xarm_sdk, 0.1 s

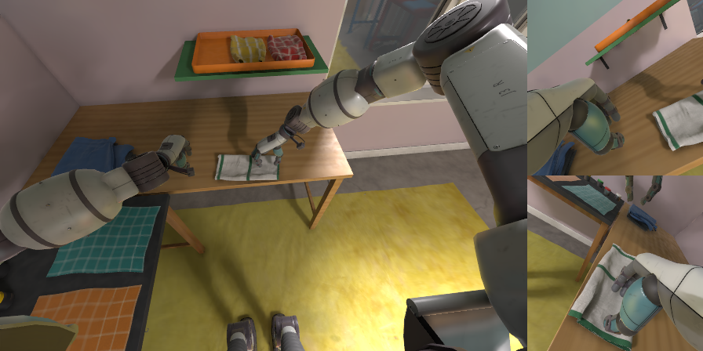R 681 -84 49, -1 -1 -100, 10 100 -1, 52, tips 21 22 153, 30 94 155, 6 94 155. L 625 235 180, 34 0 -94, -94 0 -34, 25, tips 21 -35 153, 30 -81 154, 6 -81 154. Base. Head -6 54. Camera 114 -7 749, 58 -6 -81, -10 -100 0
right.set_servo_cartesian([680.7, -83.9, 49.4, -179.4, -0.2, 174.5])
right.set_gripper_position(370)
right.move_thumb(21.0, 22.1, 153.3)
right.move_index(29.8, 94.1, 154.7)
right.move_middle(5.6, 94.4, 154.7)
left.set_servo_cartesian([625.3, 235.2, 179.6, -159.9, -0.2, -90.0])
left.set_gripper_position(182)
left.move_thumb(21.1, -35.1, 153.3)
left.move_index(29.9, -80.8, 154.4)
left.move_middle(5.7, -81.3, 154.3)
base.move(0.0, 0.0, 0.0)
head.move(-5.7, 54.5)

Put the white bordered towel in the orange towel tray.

right.set_servo_cartesian([680.7, -83.9, 35.4, -179.4, -0.2, 174.5])
right.move_thumb(21.2, 21.8, 153.3)
right.move_index(29.8, 94.4, 154.7)
left.set_servo_cartesian([625.3, 235.3, 179.5, -159.9, -0.2, -90.0])
left.set_gripper_position(180)
left.move_thumb(21.3, -35.1, 153.3)
left.move_middle(5.7, -81.3, 154.2)
head.move(-5.6, 54.5)
